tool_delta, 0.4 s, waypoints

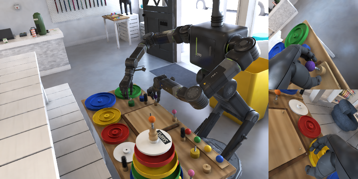R -108 708 1219, 0 100 -1, -48 0 -88, 39, tips 15 20 124, 24 74 126, 6 74 125, -10 40 66, -22 39 60. L 75 775 1250, 0 100 1, 42 1 -91, 39, tips 15 -20 124, 24 -74 125, 6 -74 125, -10 -41 65, -22 -40 59. Base. Camera 845, -5 48 88, 99 10 0

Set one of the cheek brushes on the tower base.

R535416509500500500500t501501501i500500500m500500500r500500500l500500500 L496543430500500489499t500501500i500500500m500500500r500501501l501501501 B500500500
